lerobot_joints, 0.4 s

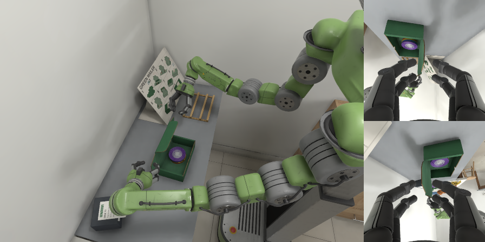R joints 19 6 53 42 97 -125 -130, 592 -166 195, 20 76 -61, -97 25 0, 33, tips 19 -24 147, 18 24 147, -18 25 147, -18 -24 147. L joints 19 29 30 39 103 -135 -132, 620 184 195, 7 -78 -62, 100 9 0, 32, tips 19 24 146, 18 -24 147, -18 -25 147, -18 25 146. Torso joints 762. Base. Camera 366 562 1016, 17 -62 -77, -97 -26 -1
{"right_j1.pos": 19.3, "right_j2.pos": 6.1, "right_j3.pos": 53.0, "right_j4.pos": 42.4, "right_j5.pos": 97.3, "right_j6.pos": -125.4, "right_j7.pos": -129.8, "right_grip.pos": 26, "right_thumb_x.pos": 18.7, "right_thumb_y.pos": -24.4, "right_thumb_z.pos": 146.8, "right_index_x.pos": 18.4, "right_index_y.pos": 24.4, "right_index_z.pos": 146.6, "right_middle_x.pos": -18.4, "right_middle_y.pos": 24.7, "right_middle_z.pos": 146.8, "right_ring_x.pos": -18.4, "right_ring_y.pos": -24.2, "right_ring_z.pos": 146.6, "left_j1.pos": 19.4, "left_j2.pos": 28.9, "left_j3.pos": 29.8, "left_j4.pos": 39.4, "left_j5.pos": 102.8, "left_j6.pos": -134.6, "left_j7.pos": -132.3, "left_grip.pos": 26, "left_thumb_x.pos": 18.6, "left_thumb_y.pos": 24.2, "left_thumb_z.pos": 146.5, "left_index_x.pos": 18.4, "left_index_y.pos": -24.0, "left_index_z.pos": 146.8, "left_middle_x.pos": -18.4, "left_middle_y.pos": -24.6, "left_middle_z.pos": 146.9, "left_ring_x.pos": -18.4, "left_ring_y.pos": 24.9, "left_ring_z.pos": 146.4, "t1.pos": 762.2, "forward.pos": 0.0, "left.pos": 0.0, "turn_left.pos": 0.0}

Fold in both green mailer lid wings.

{"right_j1.pos": 18.1, "right_j2.pos": 6.3, "right_j3.pos": 51.3, "right_j4.pos": 42.9, "right_j5.pos": 95.4, "right_j6.pos": -122.8, "right_j7.pos": -131.3, "right_grip.pos": 24, "right_thumb_x.pos": 18.7, "right_thumb_y.pos": -22.4, "right_thumb_z.pos": 146.8, "right_index_x.pos": 18.4, "right_index_y.pos": 22.4, "right_index_z.pos": 146.6, "right_middle_x.pos": -18.4, "right_middle_y.pos": 22.7, "right_middle_z.pos": 146.8, "right_ring_x.pos": -18.4, "right_ring_y.pos": -22.3, "right_ring_z.pos": 146.6, "left_j1.pos": 18.4, "left_j2.pos": 27.6, "left_j3.pos": 29.1, "left_j4.pos": 41.1, "left_j5.pos": 100.9, "left_j6.pos": -131.8, "left_j7.pos": -133.6, "left_grip.pos": 24, "left_thumb_x.pos": 18.6, "left_thumb_y.pos": 23.8, "left_thumb_z.pos": 146.7, "left_index_x.pos": 18.4, "left_index_y.pos": -22.0, "left_index_z.pos": 146.8, "left_middle_x.pos": -18.4, "left_middle_y.pos": -22.6, "left_middle_z.pos": 146.9, "left_ring_x.pos": -18.4, "left_ring_y.pos": 23.9, "left_ring_z.pos": 146.4, "t1.pos": 762.1, "forward.pos": 0.1, "left.pos": 0.0, "turn_left.pos": 0.0}
